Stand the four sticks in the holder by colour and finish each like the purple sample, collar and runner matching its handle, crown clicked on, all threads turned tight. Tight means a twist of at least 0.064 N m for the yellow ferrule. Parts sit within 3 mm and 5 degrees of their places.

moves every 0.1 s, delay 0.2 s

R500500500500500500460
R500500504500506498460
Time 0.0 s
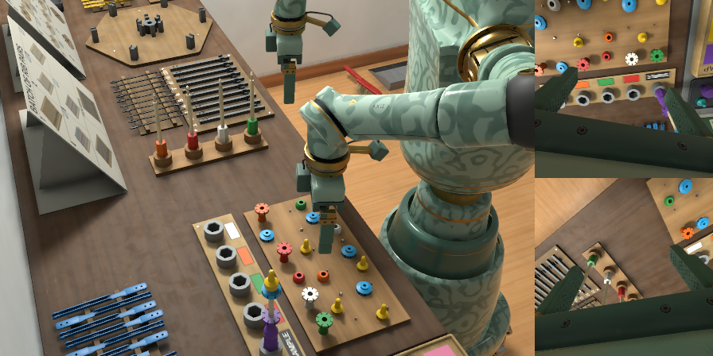C541 R510676524499600500503500400110e515625596 L522686432499600499503499400110e578601396

R499500511500515496460 L501499500
R497500519499526493466
R495500527497538490500
R493500531495545489500
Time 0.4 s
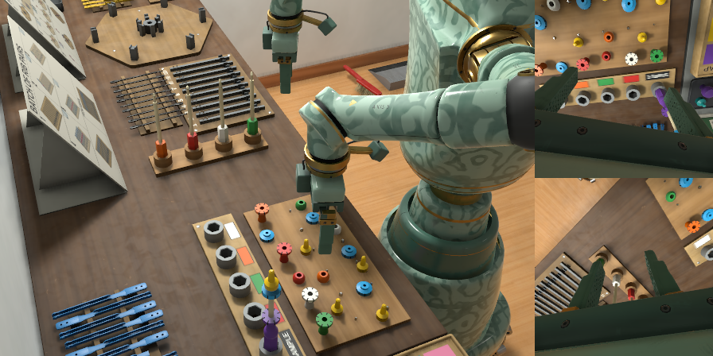C541 R510676529506600499480500402036e516627601 L522686432499600499503499400110e578601396

R493500532493548489500e515529544
R492500531491547491500e520532545
R491500530490546492500e525530544
R489500530489547494500e530528544
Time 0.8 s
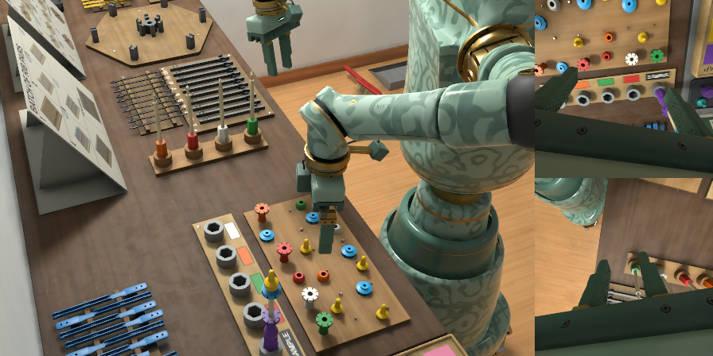C541 R506676542514597480420499440036e522639620 L522686432499600499503499400110e578601396

R487499530488548496500e535526543
R486499531487548499500e539523540
R486499531488546501500e541518536
R488499527490539502500
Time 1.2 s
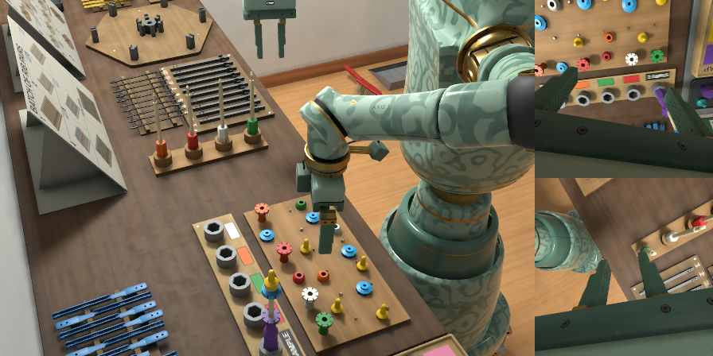C541 R500676556495590457400499509036e537651639 L522686432499600499503499400110e578601396

R491499521492529502500 L500500500
R494500512496517502500
R498500504499507501500
hold
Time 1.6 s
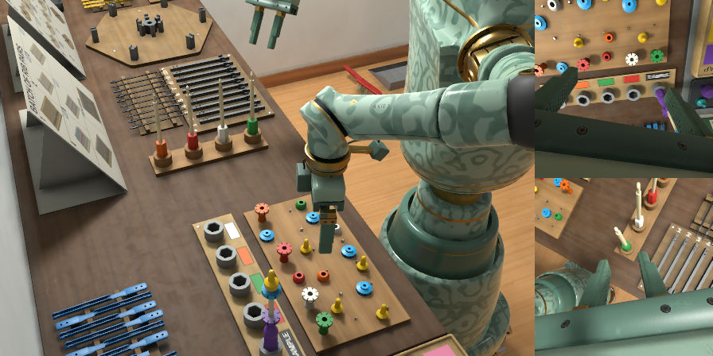C541 R496676566471584454415500552036e550654648 L522686432499600499503499400110e578601396

hold
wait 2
L501499499500501501500
L501499497501502501500
L502500496502503502500
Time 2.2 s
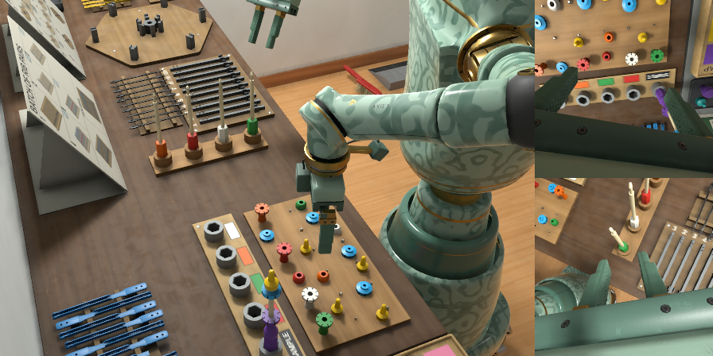C541 R496676566470584454415499553036e550654648 L522686432499600499503499400110e578601396

L502501496503504503500e513510493
L502501496504506503500e516513491
L502502497505508504500e517520490
L501504499506510505500
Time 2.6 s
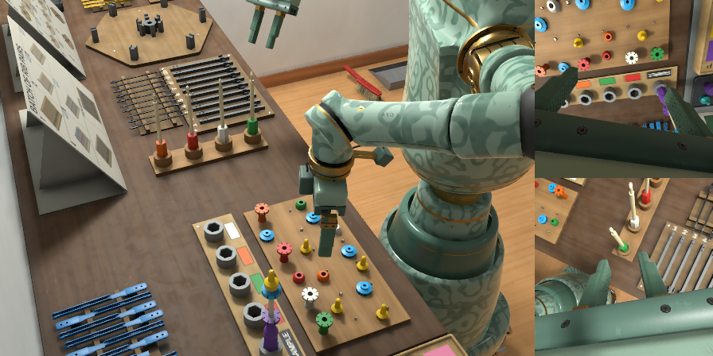C541 R496676566471584454415500553036e550654648 L523686430496600503498503400110e584606392

L500505504506512506500
L498506509507515507500
L497507515507518508500e509539493
L494507523508521510500e505544495
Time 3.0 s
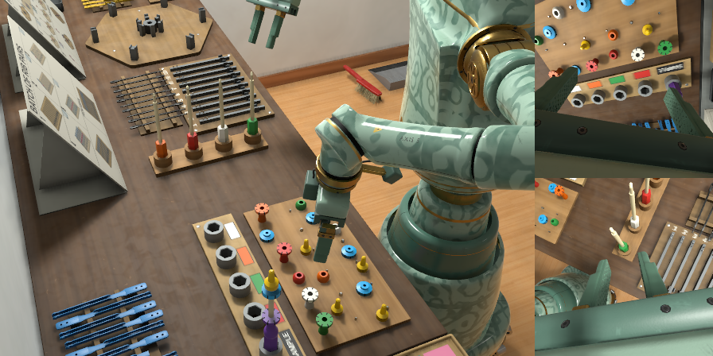C541 R496676566471584454415499553036e550654648 L523688431489598514480511403110e591619388

L490506531508524512500e498547498
Re498503499 L487503539507527513500e489548502
L485499547507531515500e480546506
L483494556506535518500e471542510
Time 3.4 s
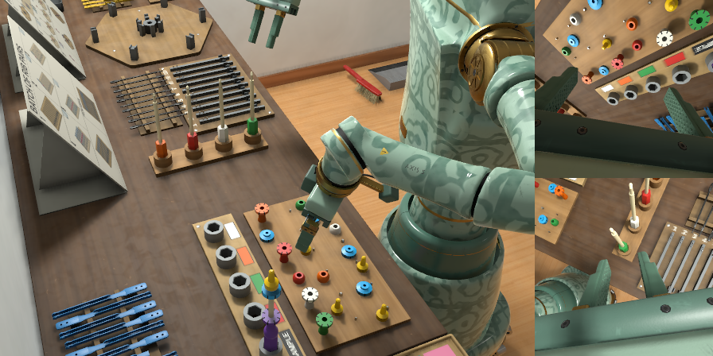C541 R496676566471584454415500553036e550655648 L520691442482593531446516417110e590640387

L485490562504537520500e462538515
L487483565502538523500e455528520
L490479569500540525500e450521524
L495476569498541526500e446512529
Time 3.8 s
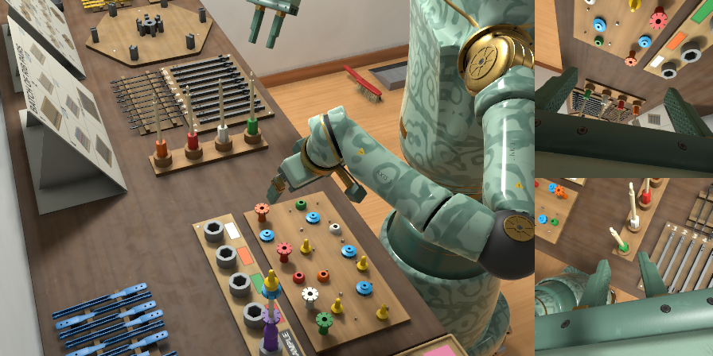C541 R496676566471584454415499553036e550655648 L513688468479585548408500460110e573656394

L501473569495543528500e443501533
L507473565493543529500e445491535
L512475561491542530500e448482538
L516478555489541530500e452474540
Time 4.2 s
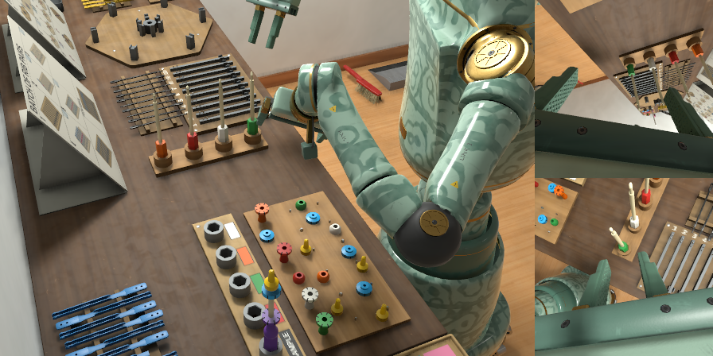C541 R496676566471584454415499553036e550655648 L511678498480580556411461524110e548658408

L519482548487539529500e458467541
L519486540485537528500e465464541
L519490533484535528500e472461540
L518494527484532526500e479461537
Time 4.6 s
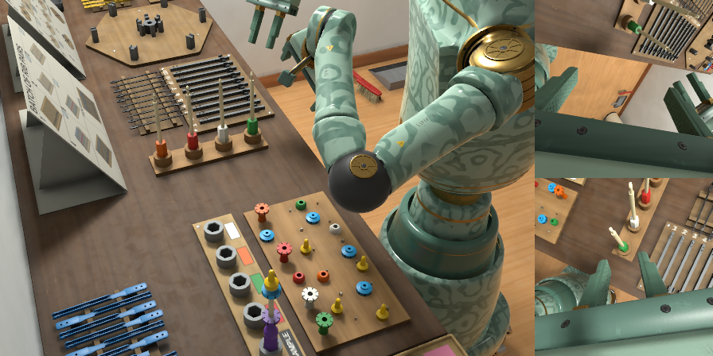C541 R496676566471584454415499553036e550655648 L518669522478582553467443575110e529644427

L515497521484528523500e485462535
L513500515484525521500e490464531
L510501510485522519500e495468529
L507502507487518516500e498472524
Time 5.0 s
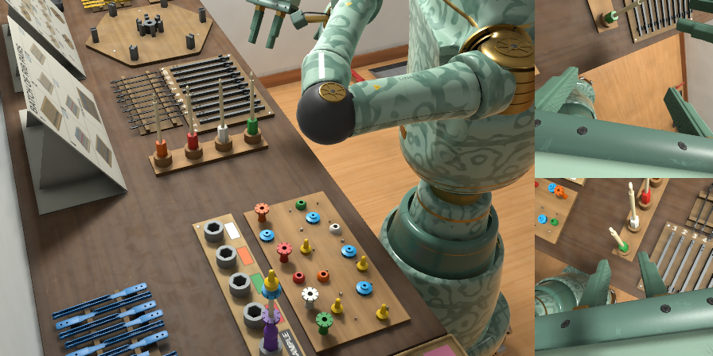C541 R496676566471584454415499553036e550655648 L525667534469585543527465590110e521626443

L506502505489515513500e500476521
L504502503491512511500e501481516
L502501501493508508500e501486511
L502500501496505504500
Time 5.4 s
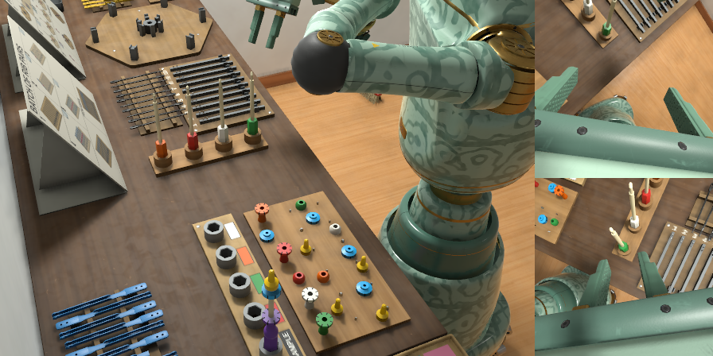C541 R496676566471584454415500553036e550655648 L528668537459584536555492583110e521616452

L501500500498502501500
hold
L500500500500500500500
hold
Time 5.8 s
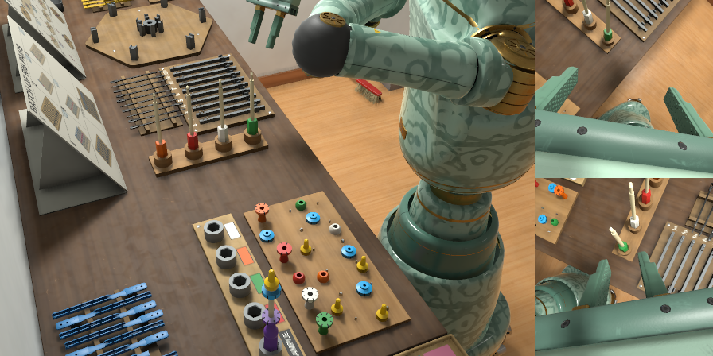C541 R496676566471584454415499553036e550655648 L528668537457584533561500579110e521614454

L501500500500500500460
L499503503500500500460
L495507507500500500460
L489514512500500500462
L483521518
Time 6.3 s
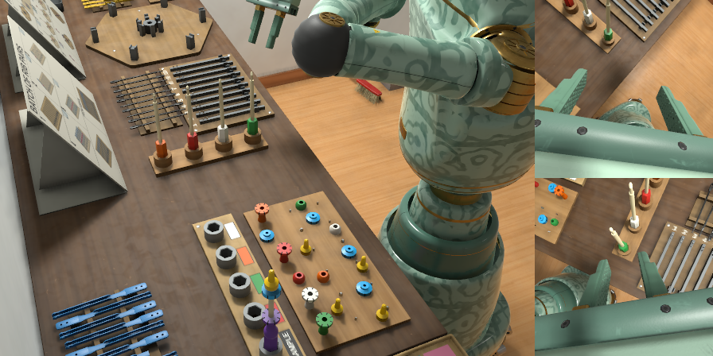C541 R496676566471584454415499553036e550655648 L528670538457584533561500579069e521615455

L481524521
L481524521
L485520517
L489514512501500501500
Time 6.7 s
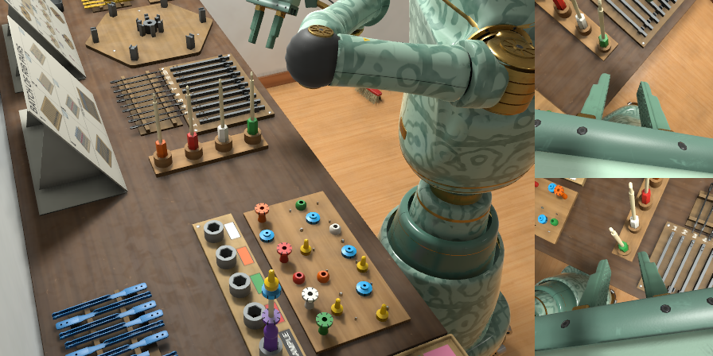C541 R496676566471584454415499553036e550655648 L520679546457584533561500579036e518626462

L494507506
L498502502
hold
hold
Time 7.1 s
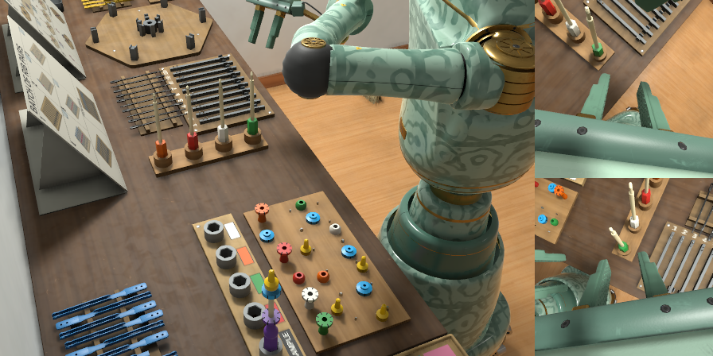C541 R496676566471584454415499553036e550655648 L516685551456584533561500579036e518630464

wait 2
B500499502
L501500500 B502493512
B505484527
B508475542
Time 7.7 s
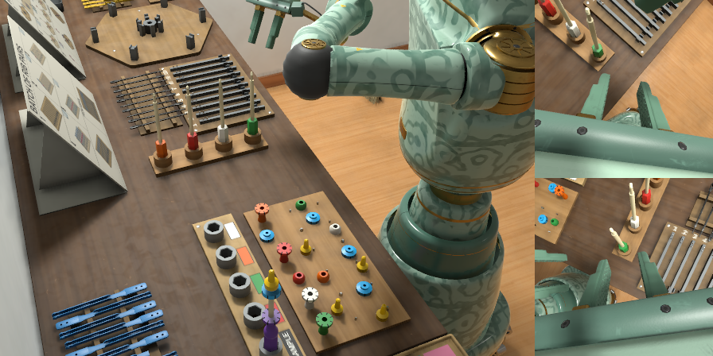C541 R495676565471584454415499552036e547655648 L515684550455583533560500580036e519630464

B510468554
B512464561
B513462566
B512463564
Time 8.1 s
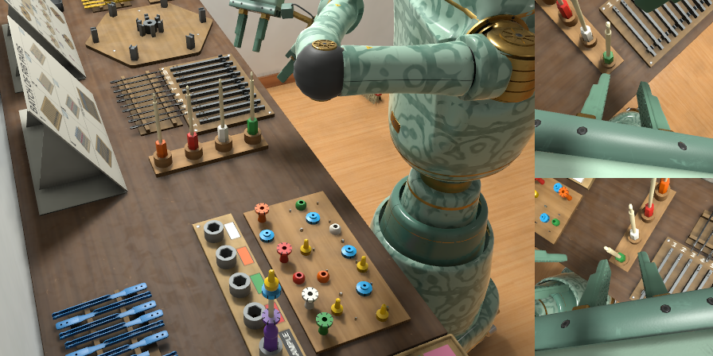C541 R485676559479584450407499538036e524655649 L507685548451583526546500589036e524630463

B511467556
B509473544
B505482530
B502492514
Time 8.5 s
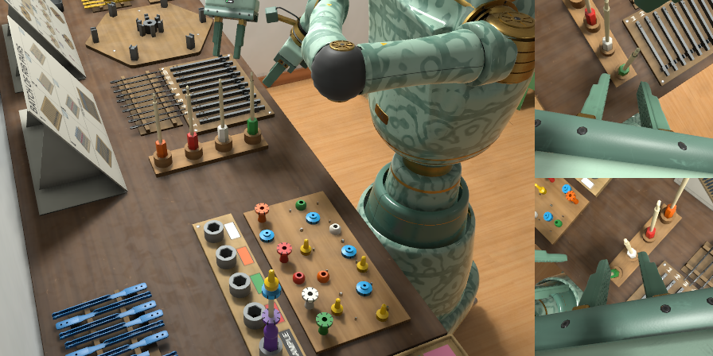C541 R475676551488584447402500522036e498655646 L499685543448583517531500595036e531630462

hold
hold
hold
hold
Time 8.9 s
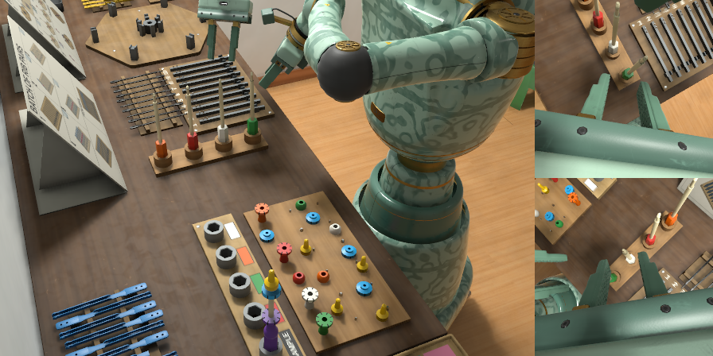C541 R474676549489584447402499519036e495655645 L498685542447583515528500596036e532630462

hold
hold
R501511499 L498504506
R501525498 L495510513
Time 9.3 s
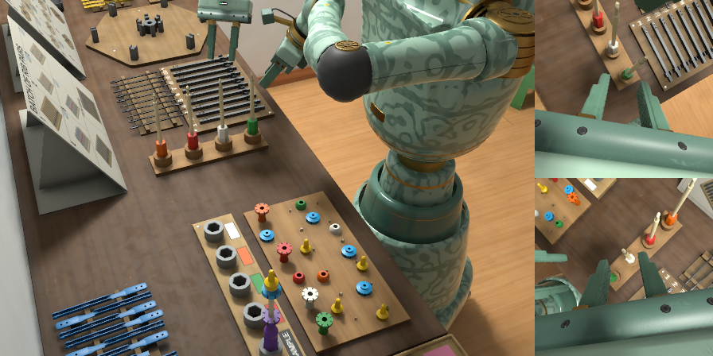C541 R474676550489584447402499519036e495655645 L498685543447583515528500596036e532630462

R500537494 L489516517
R500542488501501501500 L483521516
R499536485 L483523511
R498525486 L486521506
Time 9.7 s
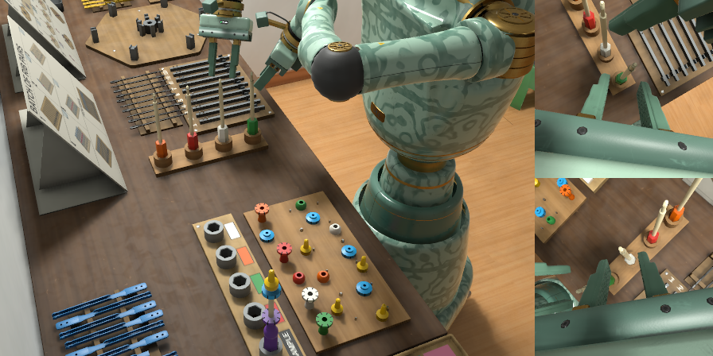C541 R474691547489584447402499520036e497662644 L493692549447584515528500596036e529636469

R499516490 L491515504
R499508494 L495508502501500501500
R500504497 L498504501
R501501499
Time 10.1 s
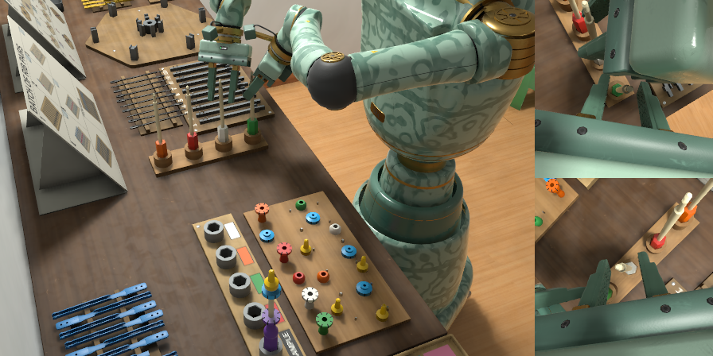C541 R473699542488584448402499520036e496666640 L489699551447583515528500596036e529641472

hold
hold
R500499500500500500464 L500499500500500500464
hold
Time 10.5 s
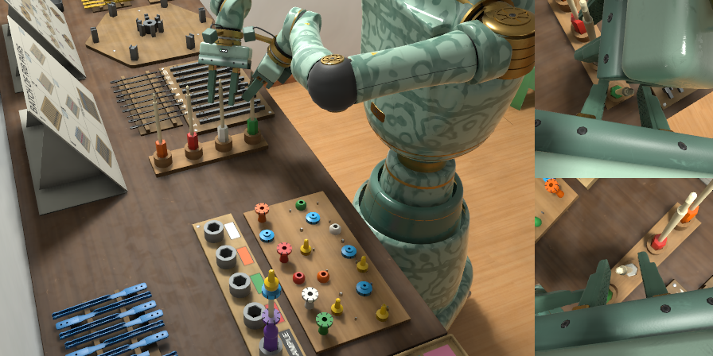C541 R473700542488584448402498520036e497666640 L488699551447583516528500596036e529642472

hold
L501500500
R501499500 L501499500
R501494500 L501494500
R500487500 L501487500
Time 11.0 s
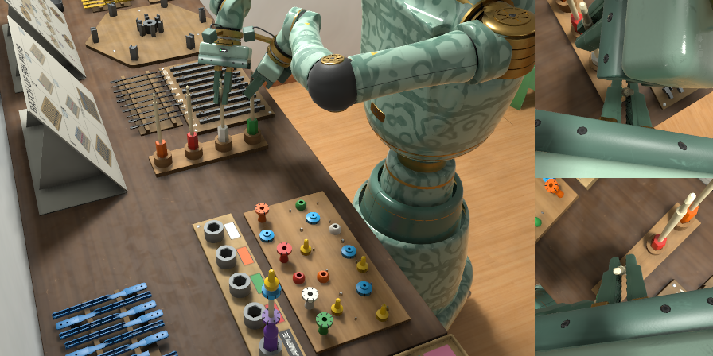C541 R473700542488584448402499520008e496666640 L488699551447583516528500596007e529642472

R500475500 L500475500
R501467499 L501468498
R500472490500502500500 L504475488500499500500
R499480478500505500500 L506485476500497500500
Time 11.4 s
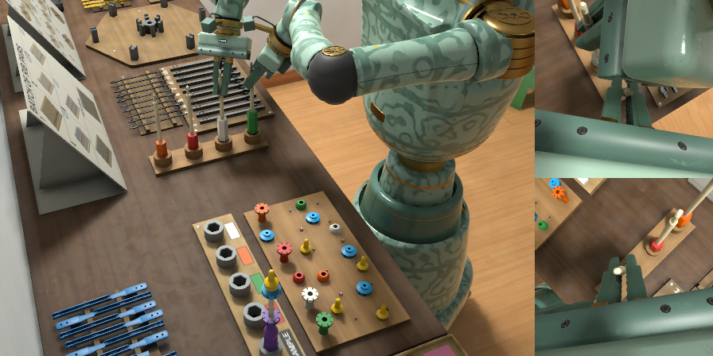C541 R473690542488584448402499520008e494662639 L488689551447583516528500596007e529635471

R499487465500507500500 L508492463500495499500
R499490456500509500500 L510493453500493499500
R499493452500510501500 L510494448500493500500e521496458
R500496451500510501500 L507495446499493500500e525498456
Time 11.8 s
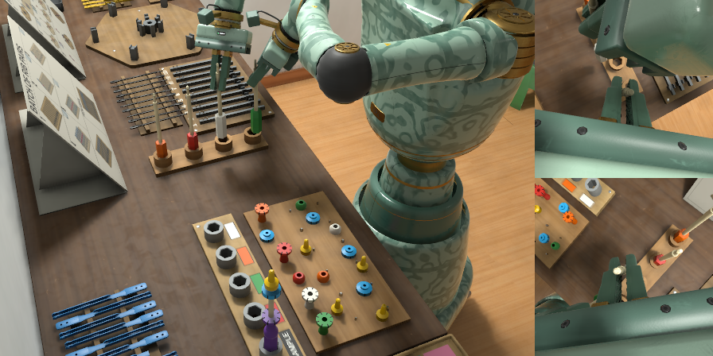C541 R472683527483584449405499530008e487661623 L492684535446583512521499598007e534630458

R500499452500510501500e491490452 L505496447499493499500
R499501453499510501500e491480455 L503497447499493499500
R499502453499510500500e494476456 L501498447500493500500
R499504452500510500500e498475454 L500498446500493500500
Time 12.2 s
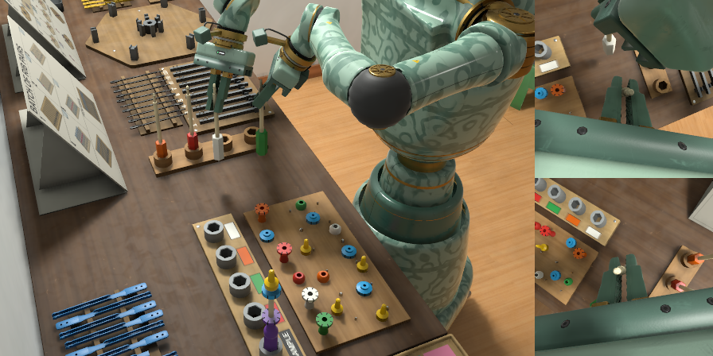C541 R472683506475584452411499545008e482656601 L494682512445583506511500599007e546629439

R499505453500510500500e503476454 L498499447500493500500
R499506453499510500500e507477452 L496500447499493500500
R498507455499509501500e511480453 L494501448499493500500
R498508458499509501500e516485454 L492501447500493500500
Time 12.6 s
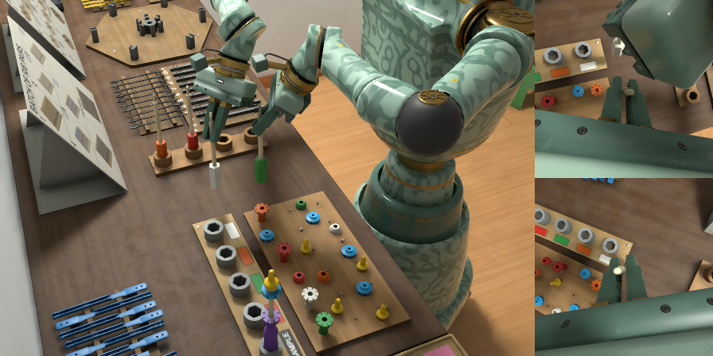C541 R471685484468585457418499558008e483645580 L493682487445583501501500600007e562631426

R499506467499507501500e516490464 L491502447500493500500
R500504478499505500500e513495475 L491503448499493501500
R500503489 L490505449499493501500
R501501497499500500500 L489506448500493500500
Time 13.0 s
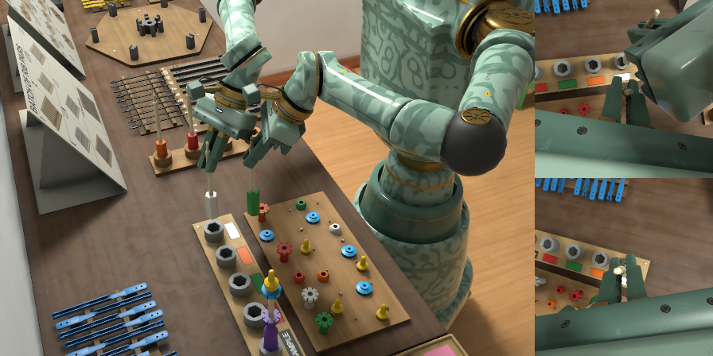C541 R471688469463584461426499567008e490641563 L490683464445583495491500600007e574633419

L490510446500492499500
L491509451500493499500
L495506463499494500500
L499504475499496501500
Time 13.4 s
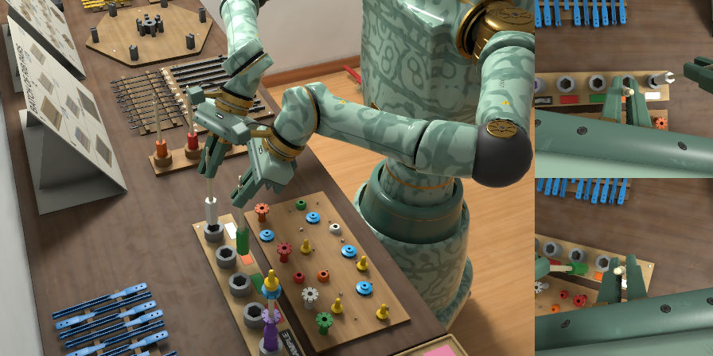C541 R471689468463584460426499567008e490641563 L485687441446584489480500598007e581635417

L500502488
L500500497
hold
hold
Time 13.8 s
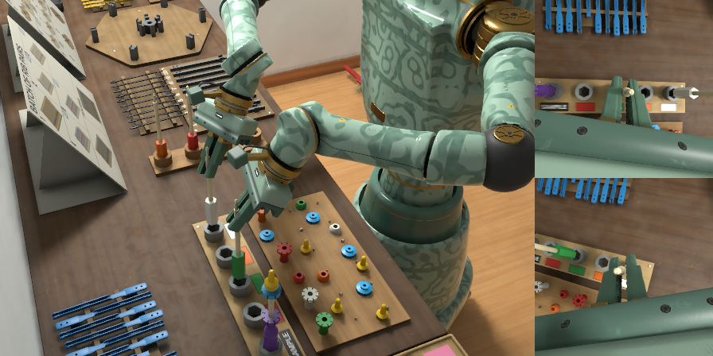C541 R471689468463584460426499567008e490641563 L485688433446583487477500597007e582636416

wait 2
L501499501
L501498501
hold
L500499501
hold
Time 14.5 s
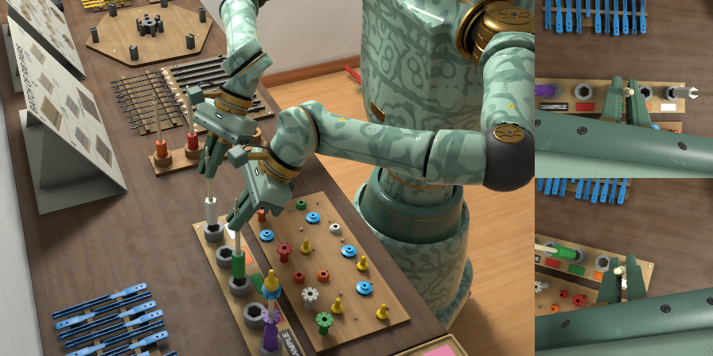C541 R471689468463584460426499567008e490641563 L485688434446583487477500597007e582636416

hold
R500500500 L501501500
R500502500 L501503500
R501504501 L501504500
R501505501 L501505501
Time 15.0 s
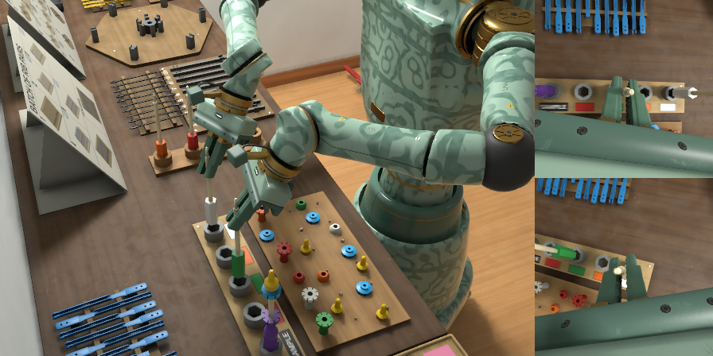C541 R471689468463584460426499567008e491641562 L485688434446583487477500597007e582636416

R501505501 L501505501
R501505500 L501505500
R501505500 L501504500
R501505501 L501504500
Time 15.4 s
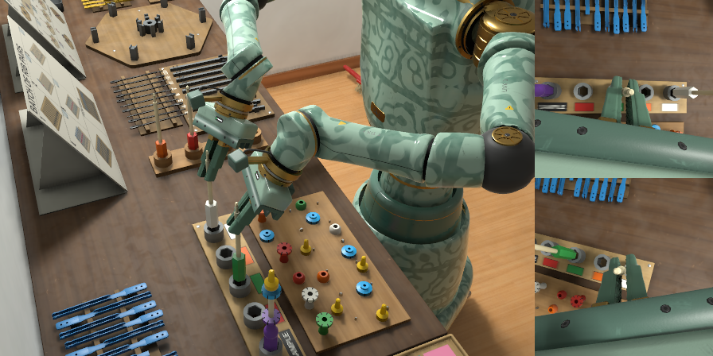C541 R471692468463584460426499567008e491643563 L485691434446583487477500597007e582637416

R501505501 L501505501
R500505501 L501505501
R500505500 L501505501
R500505500 L501505501
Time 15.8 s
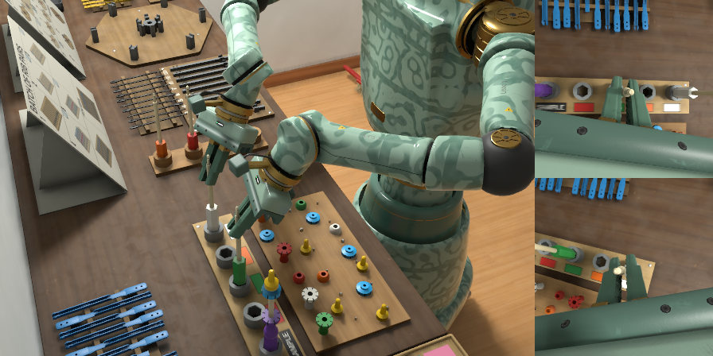C541 R471694468463584460426499567008e491644563 L485693434446583487477501597007e582638416

R501505500 L501505500501500499500
R501505501 L501505500
R500505501 L501505501
R500504500 L501505501
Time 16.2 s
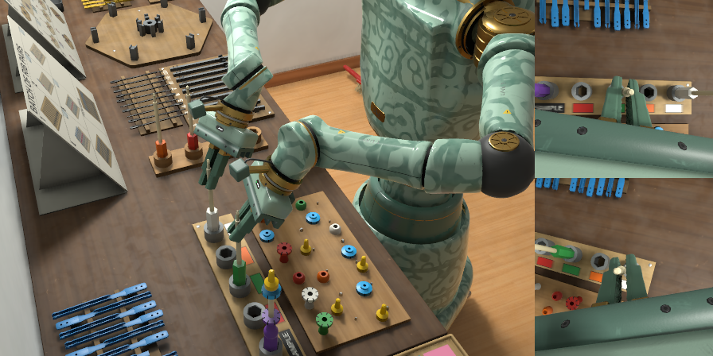C541 R471697468463584460426499567008e491646562 L485696434446583487477500597007e582640417

R501504500 L501505501
R501504500e500499500 L501505501
R500503501 L501503501
hold
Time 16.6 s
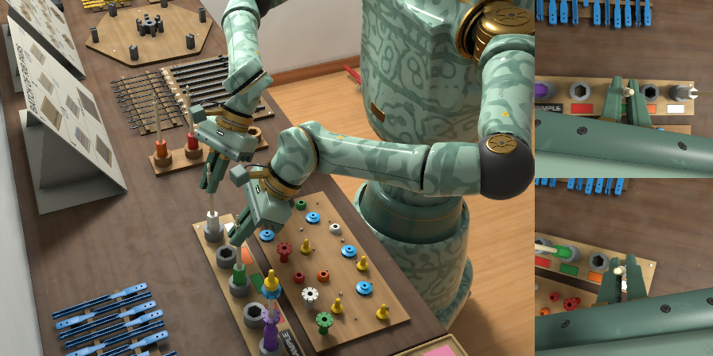C541 R471699468463584460426499567008e491646562 L485698434446583487477501597007e582641417

hold
R500501500500500500528 L501500501501500500528
hold
hold
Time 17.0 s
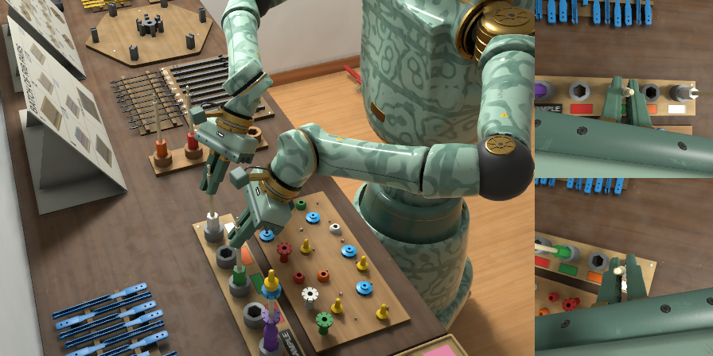C541 R471700468463584460425499567013e491646562 L485699434446583487477501597007e582641417

L500498500500500499500
R501499501 L501499500
R505497505500499500500 L507499502500501500500
R509494512500498500500 L515498505
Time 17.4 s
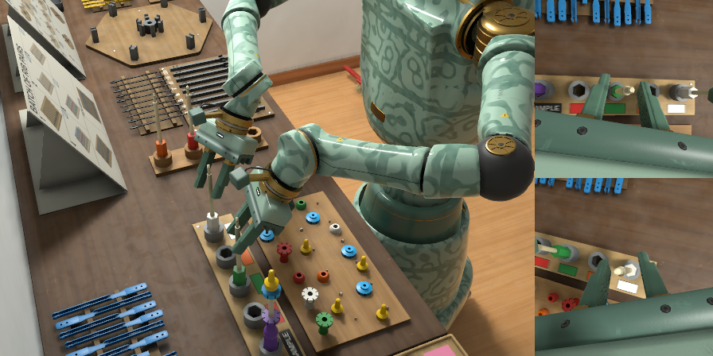C541 R471700468463584460425499567036e491647562 L485699434446583487477500597035e582641417

R510490524500495500500 L519495517500503500500
R508486537500492500500 L520494532500504500500
R501483544500492499500 L512493544500505500500
R494483545501492499500 L501493549500505500500e479496505
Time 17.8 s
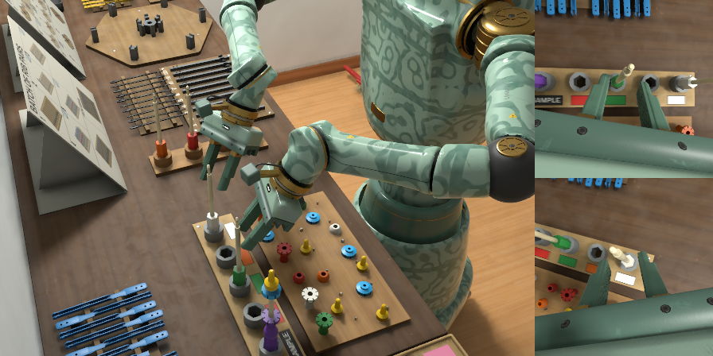C541 R474697476465584458422499562036e485644574 L492698439446583489480500598035e587640415

R489484546501491499500 L494494551500505499500
R485484545500490500500 L490494550500505499500
R482485544500491500500 L487494550500505500500
R479487543500491499500 L486494549500505500500
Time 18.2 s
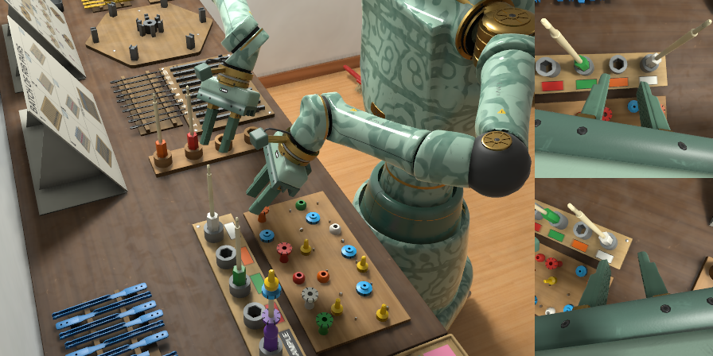C541 R471689496471584454414499552036e479640596 L492695461445583493488500599035e574639419

R476488542500491499500 L484494549500505500500
R474489541500491500500 L482494549500506500500
R473492539500491500500 L482495548500506500500
R470495538500491500500 L481495547501505500500
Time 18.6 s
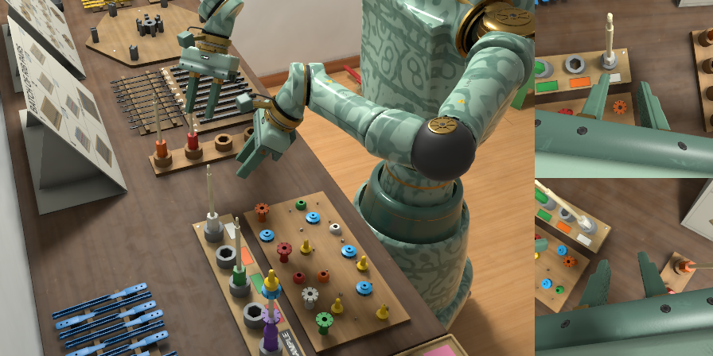C541 R461684515478584450408500539036e480638617 L485693483445583497495500600035e557639429

R467501534500492500500 L481495546501505500500
R466508528500492500500 L480495547500505501500
R471512518500493500500 L479495546500505501500
R480513508500495501500 L479494546500505500500
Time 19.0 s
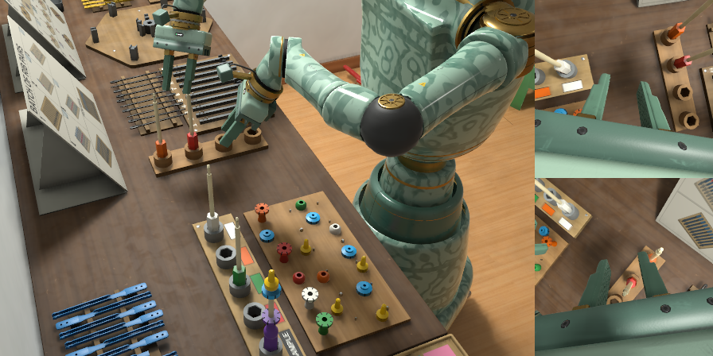C541 R448683531486584448403500526036e483638627 L476691504445584502503500600035e542638444

R490509501 L479494545500505501500
R497503500 L479494544501505501500
L483496536501504501500
L488497526500503501500
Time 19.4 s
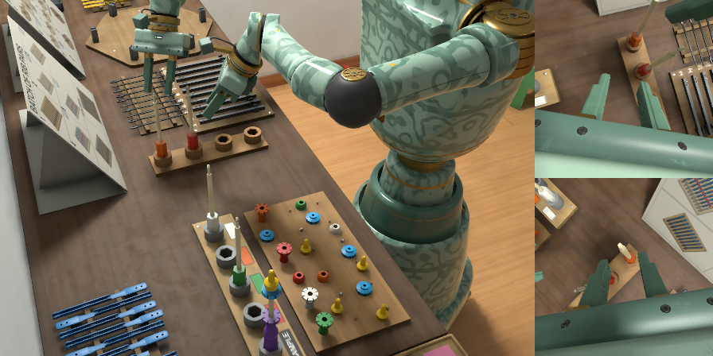C541 R440688534489584447402500520036e483641626 L466689525446584506511500599035e532638462

L493498514500502501500
hold
L500499500
hold
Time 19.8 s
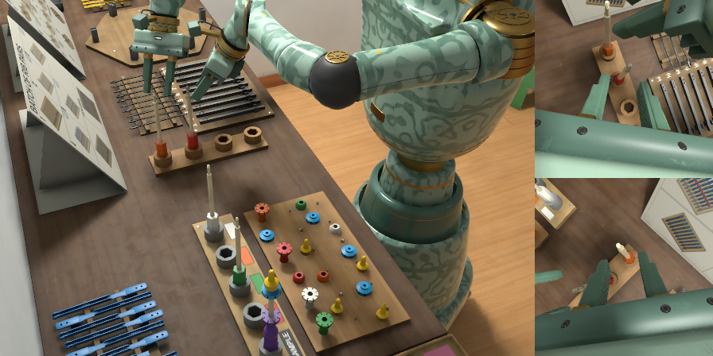C541 R440688534488584447402499520036e483641626 L461688535446584508515500599035e529638469

hold
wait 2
L501500499
hold
L500500499
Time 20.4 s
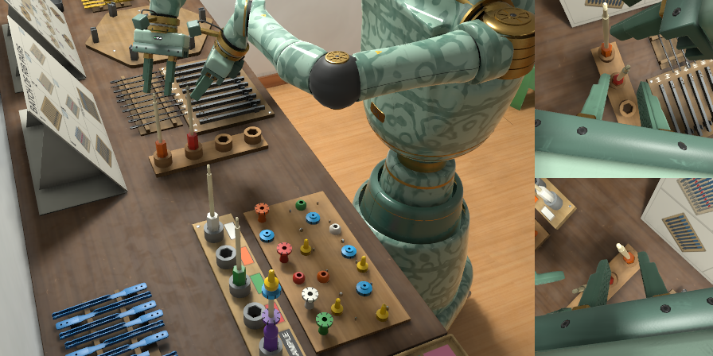C541 R440688534488584447402499520036e483641626 L461688535445583508515500599035e529638469

hold
hold
R500509494 L495509501
R499519488501499500500 L488518502
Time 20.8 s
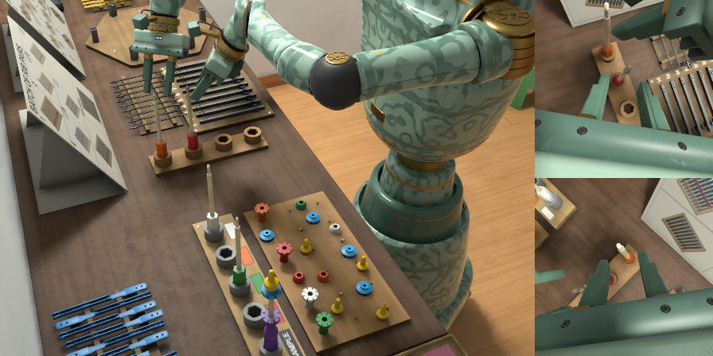C541 R440688534488584447402499520036e483641626 L461688534445583508515500599035e530639469

R497523485 L486521503
R497520486500500500500 L487520503
R499514491 L491514502
R500507495 L496508501
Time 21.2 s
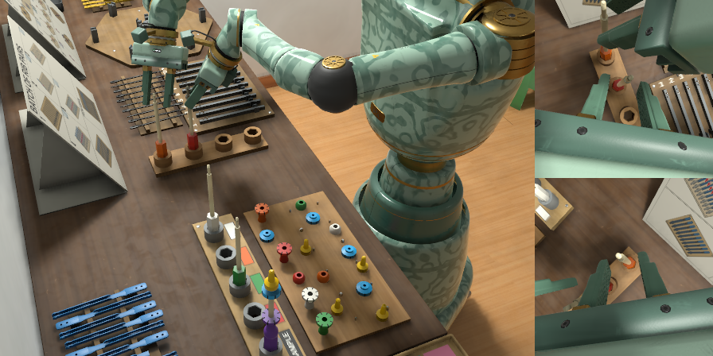C541 R439696529489585448402500519036e481645619 L456696535446584508514500599035e529644474

R501503498 L498503501
hold
hold
R500499500 L501499500
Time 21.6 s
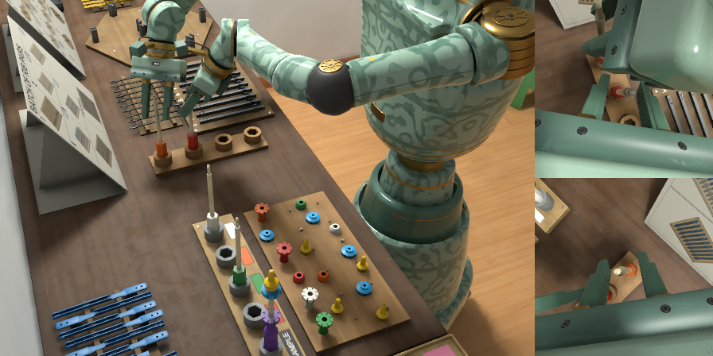C541 R439700527489584447402499519036e481646618 L454699535445583508515500599035e529646475

R500499500500500500464 L501499500500500500464
hold
hold
hold
